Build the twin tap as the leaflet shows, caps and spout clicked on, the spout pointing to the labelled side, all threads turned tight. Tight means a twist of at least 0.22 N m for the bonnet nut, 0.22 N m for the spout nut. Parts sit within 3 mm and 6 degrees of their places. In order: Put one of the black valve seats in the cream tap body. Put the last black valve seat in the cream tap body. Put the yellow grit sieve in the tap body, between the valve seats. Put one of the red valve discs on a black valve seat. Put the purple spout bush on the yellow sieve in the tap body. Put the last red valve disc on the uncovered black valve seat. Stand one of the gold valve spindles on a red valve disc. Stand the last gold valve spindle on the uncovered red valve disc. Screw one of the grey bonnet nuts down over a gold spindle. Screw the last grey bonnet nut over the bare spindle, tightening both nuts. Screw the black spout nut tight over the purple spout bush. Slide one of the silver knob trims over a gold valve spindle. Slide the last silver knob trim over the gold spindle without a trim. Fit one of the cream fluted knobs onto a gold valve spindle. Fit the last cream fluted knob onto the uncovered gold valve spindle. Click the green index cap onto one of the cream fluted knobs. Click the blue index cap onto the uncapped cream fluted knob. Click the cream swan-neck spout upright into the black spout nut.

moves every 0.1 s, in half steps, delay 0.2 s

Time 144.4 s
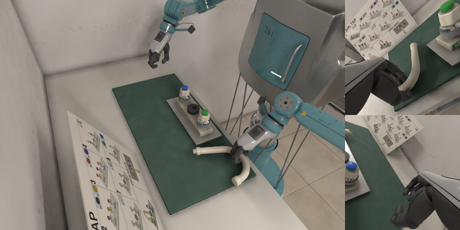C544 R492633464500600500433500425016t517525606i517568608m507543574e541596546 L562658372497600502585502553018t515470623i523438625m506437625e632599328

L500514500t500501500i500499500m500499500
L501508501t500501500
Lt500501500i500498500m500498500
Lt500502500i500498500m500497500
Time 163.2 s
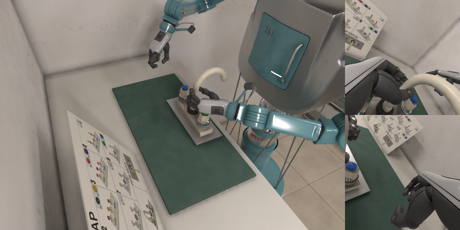C544 R492633464500600500433500425016t517525606i517568608m507543574e541596546 L526630421460514590591497541018t519472625i522439626m502438626e639627375

Lt500501499i499497499m500497499
Lt498506499i500490499m501491500
L503502497t496510500i501488500m502489501
L509496481t496507500i503491500m504492500
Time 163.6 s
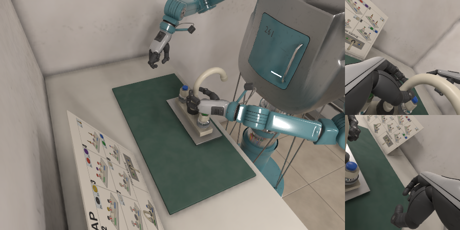C544 R492633464500600500433500425016t517525606i517568608m507543574e541596546 L526631421460514590591496541023t520474624i520436625m501435625e639627375

L517490464
L521488454i502499500m503499500
L520484451i501500500m502500500
L526470439i501500500
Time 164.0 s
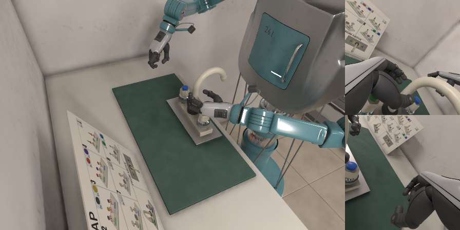C544 R492633464500600500433500425016t517525606i517568608m507543574e541596546 L529630416460514590591496541040t516481624i522426625m505426625e641626372

L532454426m501500500
L536446422500500500500e536468443
L534450428
L519468455
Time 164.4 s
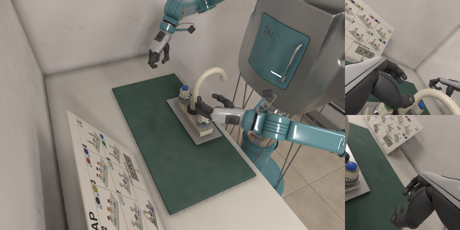C544 R492633464500600500433500425016t517525606i517568608m507543574e541596546 L535622402460515590591496541041t516481624i523426625m506426625e647622360

hold
hold
hold
hold
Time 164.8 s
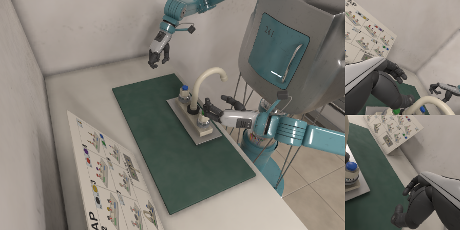C544 R492633464500600500433500425016t517525606i517568608m507543574e541596546 L538617394460515590591496541041t516481624i524426625m506426625e651617353

L500500500
hold
hold
hold
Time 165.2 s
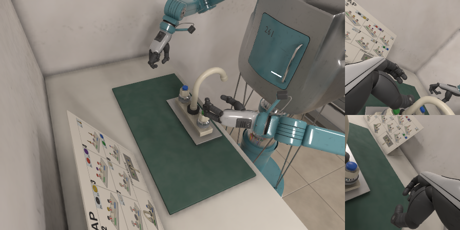C544 R492633464500600500433500425016t517525606i517568608m507543574e541596546 L538617394460515590591496541041t516481624i524426625m506426625e651617353

hold
hold
hold
hold
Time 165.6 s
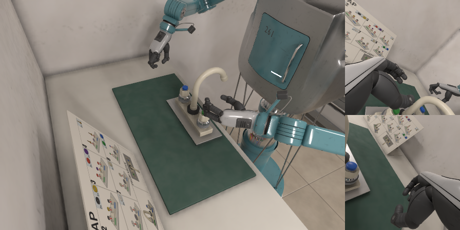C544 R492633464500600500433500425016t517525606i517568608m507543574e541596546 L538617394460515590591496541041t516481624i524426625m506426625e651617353

done
